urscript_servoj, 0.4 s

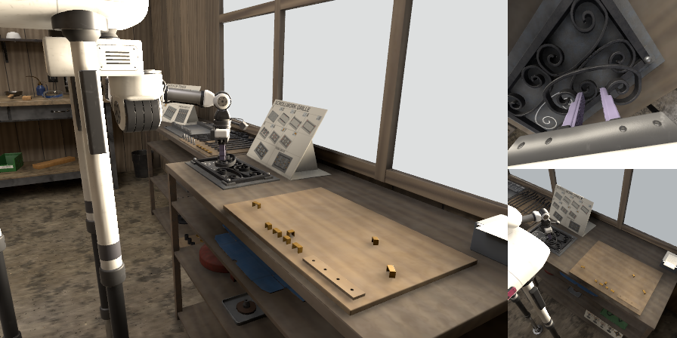R joints -93 96 95 116 87 83 7, 600 257 73, 0 0 -100, -50 -87 -1, 29. Torso joints 625. Base. Camera 34 -1001 434, 47 84 -28, 87 -49 1
servoj([-1.6250, 1.6707, 1.6569, 2.0249, 1.5242, 1.4482, 0.1263])
rq_move(187)
set_torso([0.625])
set_base([0.000, 0.000, 0.0000])

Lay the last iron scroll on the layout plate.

servoj([-1.6639, 1.6678, 1.6651, 1.8635, 1.5076, 1.4536, 0.0214])
rq_move(175)
set_base([0.000, 0.000, 0.0001])
